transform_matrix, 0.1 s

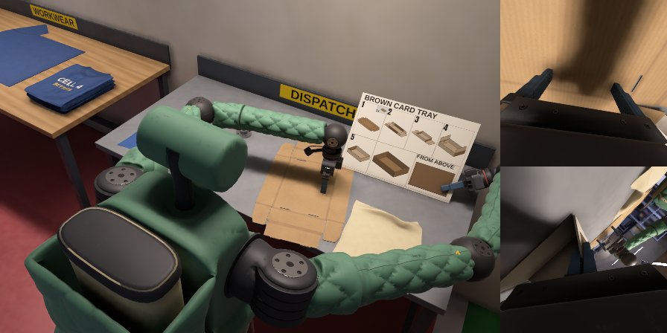R 919 -464 47, -35 80 -49, -86 -7 50, 3. L 746 -78 15, 0 0 -100, 97 25 0, 110. Base. Camera -366 -439 1054, 64 41 -65, 55 -83 2
right matrix: -0.369 -0.863 -0.346 0.919 -0.597 -0.065 0.800 -0.464 -0.713 0.501 -0.491 0.047; gripper: 0.003
left matrix: -0.253 0.968 0.003 0.746 0.968 0.253 -0.004 -0.078 -0.005 0.002 -1.000 0.015; gripper: 0.110
base: 0.000 0.000 0.000

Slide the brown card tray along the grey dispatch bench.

right matrix: -0.370 -0.863 -0.344 0.919 -0.601 -0.060 0.797 -0.463 -0.708 0.502 -0.497 0.046; gripper: 0.000
left matrix: -0.253 0.968 0.003 0.745 0.968 0.253 -0.005 -0.078 -0.006 0.002 -1.000 0.008
